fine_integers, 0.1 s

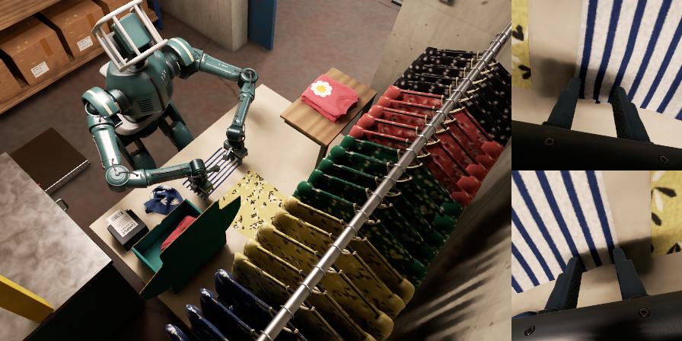R 485 -108 21, 1 0 -100, 100 0 1, 37. L 472 124 20, 0 1 -100, -100 -1 0, 37. Base. Camera 1176 -590 1501, -34 42 -84, 75 66 3
48502,-10797,2137,22194,22206,94,3676,47201,12351,2001,-22275,22060,67,3700,0,0,0

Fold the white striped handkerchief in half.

48477,-10813,1816,22189,22224,113,3676,47206,12355,1656,-22283,22056,75,3700,-2,-24,-1
